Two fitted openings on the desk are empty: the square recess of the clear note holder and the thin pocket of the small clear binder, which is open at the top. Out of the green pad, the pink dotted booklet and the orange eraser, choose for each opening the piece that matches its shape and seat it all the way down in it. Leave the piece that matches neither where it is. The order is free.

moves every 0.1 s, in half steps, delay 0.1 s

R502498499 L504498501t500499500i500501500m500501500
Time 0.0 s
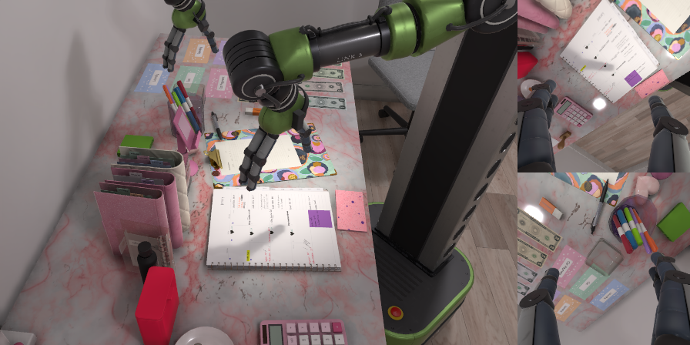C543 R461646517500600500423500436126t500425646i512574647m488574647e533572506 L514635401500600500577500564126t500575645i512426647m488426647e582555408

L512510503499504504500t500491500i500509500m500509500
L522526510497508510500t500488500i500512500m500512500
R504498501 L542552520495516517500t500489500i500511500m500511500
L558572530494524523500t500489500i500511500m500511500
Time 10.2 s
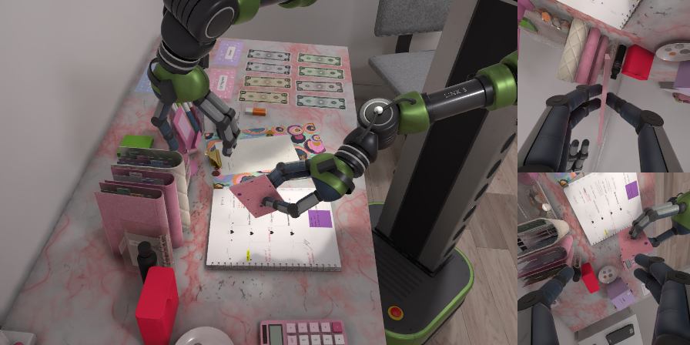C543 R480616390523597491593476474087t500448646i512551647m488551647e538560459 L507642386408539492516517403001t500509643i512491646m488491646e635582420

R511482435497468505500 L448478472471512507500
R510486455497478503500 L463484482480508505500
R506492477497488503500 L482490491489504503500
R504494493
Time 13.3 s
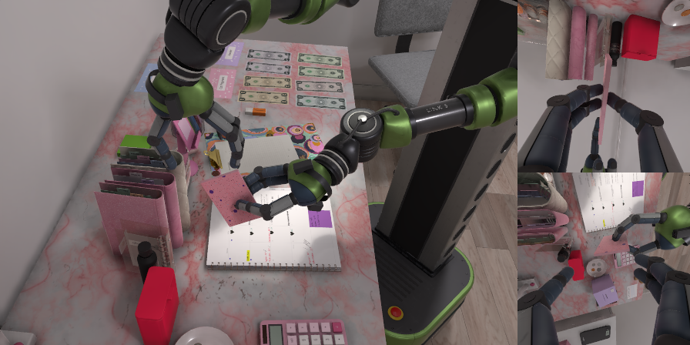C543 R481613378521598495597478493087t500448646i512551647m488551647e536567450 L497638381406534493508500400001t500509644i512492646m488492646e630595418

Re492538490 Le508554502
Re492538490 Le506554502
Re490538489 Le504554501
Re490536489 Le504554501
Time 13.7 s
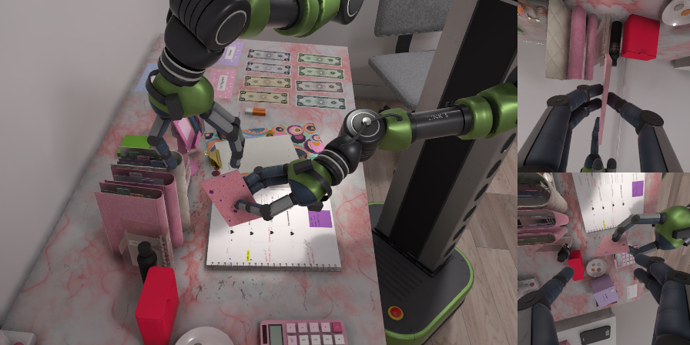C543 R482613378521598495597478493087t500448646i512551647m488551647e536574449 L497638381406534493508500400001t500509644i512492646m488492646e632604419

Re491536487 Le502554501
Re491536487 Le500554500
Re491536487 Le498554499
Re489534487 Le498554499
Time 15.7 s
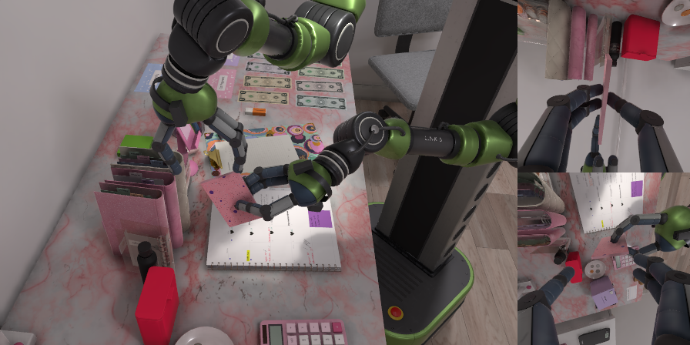C543 R484616378523597495597477493084t500448646i512550647m488550647e533592445 L497638381406534493508500400001t500509644i512492646m488492646e633629419

R527546501t500503500i500497500m500497500
R520538501t500501500i500499500m500499500
R515528504i500501500m500501500
R510516503i500501500m500501500
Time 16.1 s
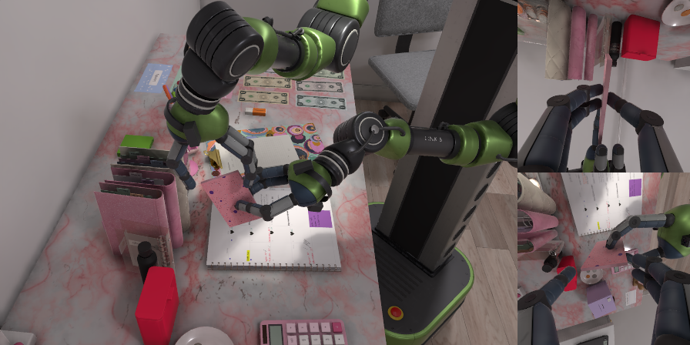C543 R488624378524597496597476493081t500450646i512548647m488548647e536596446 L497638381406534493508500400001t500509644i512492646m488492646e633629419

hold
hold
Rt500504500i500496500m500496500
Rt500511500i500488500m500488500
Rt500511500i500488500m500488500
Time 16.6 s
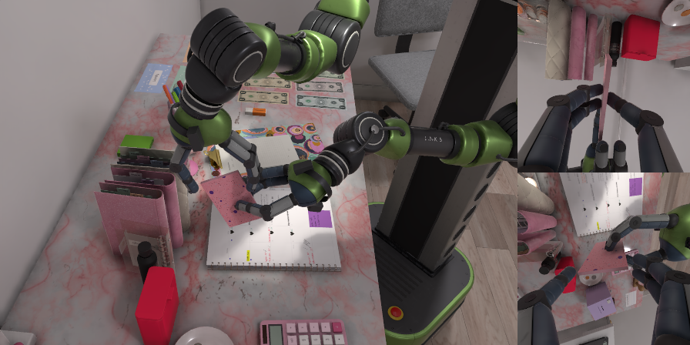C543 R488625378524597495597476493080t500451646i512548647m488548647e537597447 L497639381406534493508500400001t500509644i512492646m488492646e633629419

Rt500506500i500494500m500494500
Rt500503500i500498500m500498500
Rt500506499i500495500m500497500
Rt500508498i500493499m500495499
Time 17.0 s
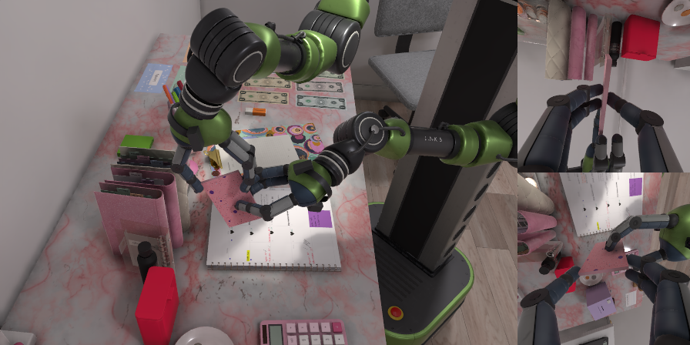C543 R488625378524597495597476493063t500459646i512540647m488538647e537597447 L497639381406534493508500400001t500510644i512492646m488492646e633629419

hold
Rt500509499i500489499m500494499
Ri500488499
hold
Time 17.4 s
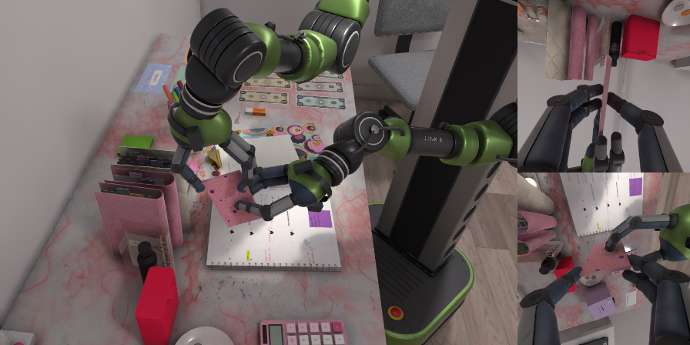C543 R488625378524597495597476493058t500462645i512541647m488534646e537597447 L497638381406534493508500400001t500510644i512492646m488492646e633629419

Rm500498500
Li500505498m500505498
Lt500498499i500502499m500502499
Lt500501500i500499500m500499500
Lt500502500i500498500m500498500
Lt500504500i500497500m500497500
Lt500504500i500496500m500496500
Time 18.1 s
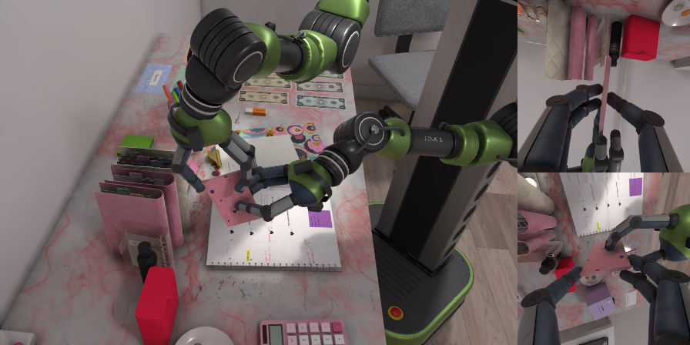C543 R488625378524597495597476493056t500463645i512541647m488530646e537597447 L497639381406534493508500400004t500511644i512490646m488490646e633629419

Li500496500m500496500
Lt500503501i500496500m500496500
Lt500505501i500494500m500494500
L510494503t500510501i500490500m500490500
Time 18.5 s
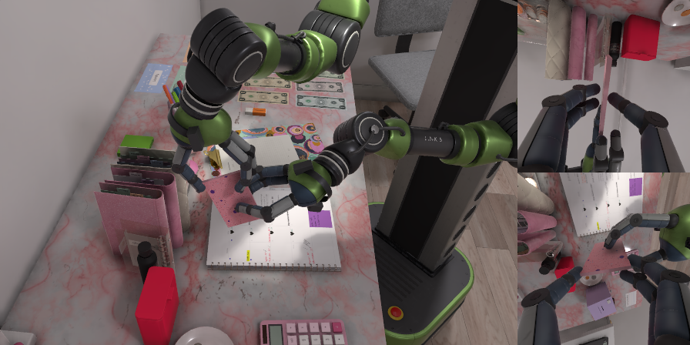C543 R488625378524597495597476493056t500463645i512541647m488530646e537597447 L497639381406534493508500400011t500514644i512487646m488487646e633629419

L520490503t500509501i500491501m500491501
L540484504
R499498502 L559478505t500503500
R494498498500504500500 L579472506
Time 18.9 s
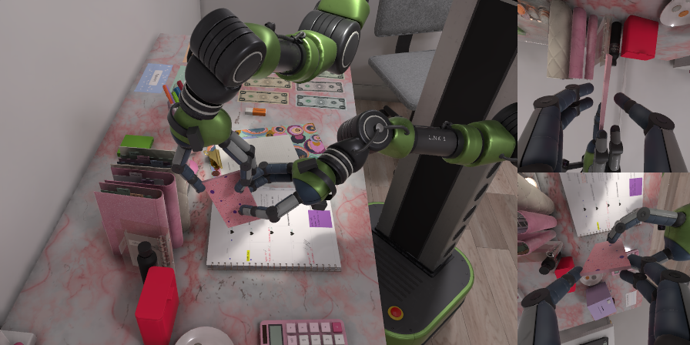C543 R488625378524597495597476493056t500463645i512541647m488530646e537597447 L500637381406534493508500400030t500524645i512477647m488477646e635629419

R483496493501506504500 L593466508t500501500m500499500
R463494484502514509500 L599464510
R445492473503518513500 L595464509
R423488463501526519500 L575472505
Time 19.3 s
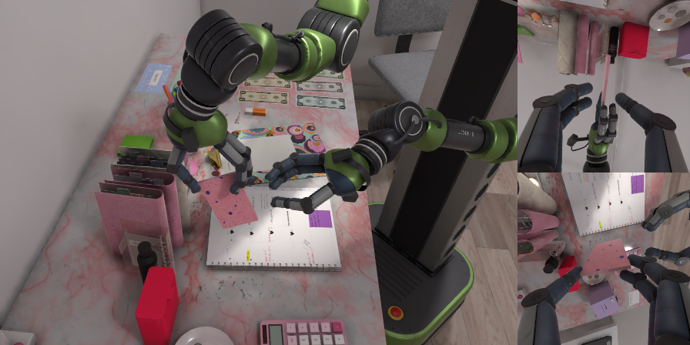C543 R486625377522597495597477490056t500463645i512541647m488530646e536595446 L515632382406534493508500400032t500525645i512476647m488476647e648630422

R412488458503530521500 L553480504
R412488458502530523500 L528488503
R421490463503526519500
R441490472502520517500
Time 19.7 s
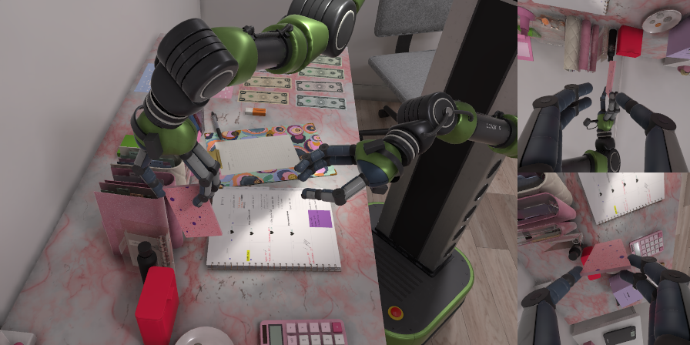C543 R471624370511599495596488474056t500463645i512541647m488530646e530583439 L525628383406534493508500400033t500526645i512476647m488476647e658629424

R461492483501514511500
R481494493
hold
hold
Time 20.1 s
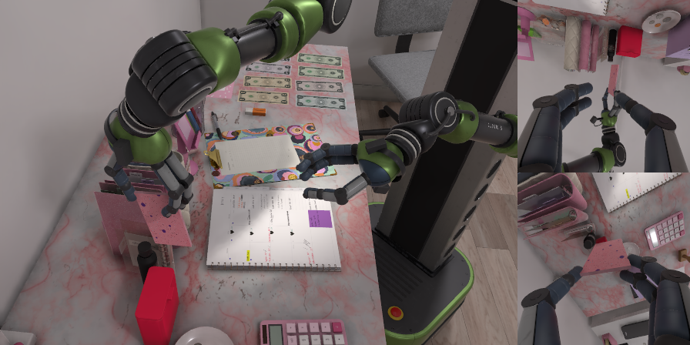C543 R463623366503600495593495464056t500463645i512541647m488530646e526570434 L525628383406534493508500400033t500526645i512476647m488476647e658629424

R501498502499500502500
hold
hold
R503498503
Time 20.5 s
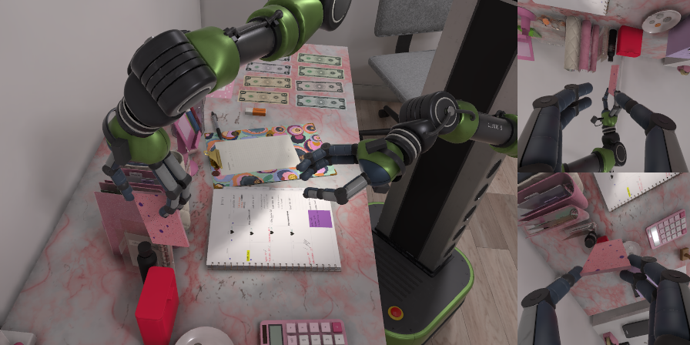C543 R462623366503600495593496464056t500463645i512541647m488530646e526569434 L525628383406534493508500400033t500526645i512476647m488476647e658629424

hold
L501500502
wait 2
R493498511 L501500502
R483500518
R462502535501500498500
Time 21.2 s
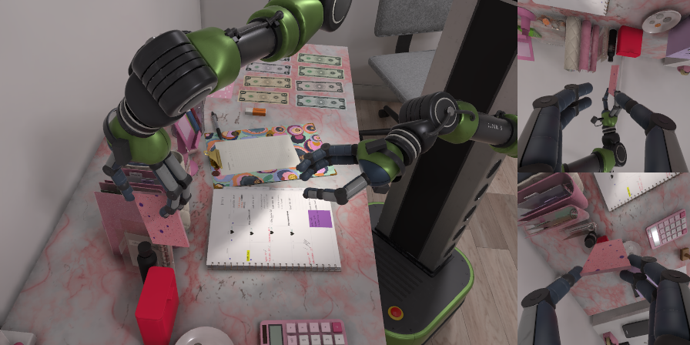C543 R462623366502600495593496464056t500463645i512541647m488530646e526570434 L525628383406534493508500400033t500526645i512476647m488476647e658629424

R445506550
R429508564501502496500
R426512567
R442520555
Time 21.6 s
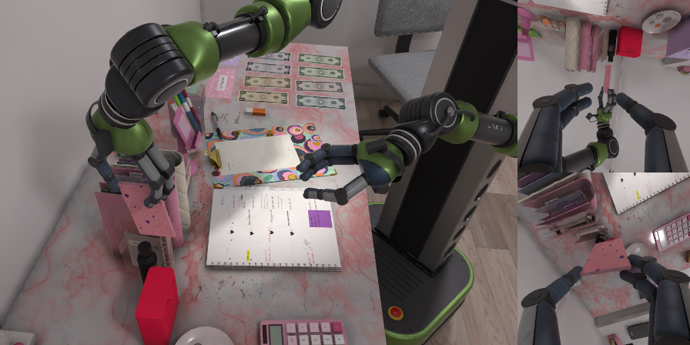C543 R456624371503600495593495464056t500463645i512541647m488530646e522569437 L525628383406534493508500400033t500526645i512476647m488476647e658629424

R466532536
R489538520500500500500
R500536515i500487498
R505528514
